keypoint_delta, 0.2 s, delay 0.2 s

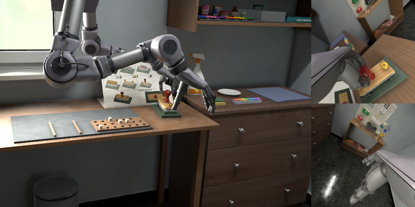R 140 341 1109, 0 100 0, 99 0 15, 96, tips 15 -12 123, 26 105 124, 5 106 125, -16 106 122, -40 102 103. L 91 494 1864, -1 100 -1, -98 -2 -18, 38, tips 15 -20 124, 23 -74 125, 5 -73 125, -12 -41 59, -27 -39 53. Base. Camera 1413, 2 29 96, 100 -6 0

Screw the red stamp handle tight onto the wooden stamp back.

R500500500t500500500 L501500498531500457474499547t500499500i500501500m500499500r500501505l500501504
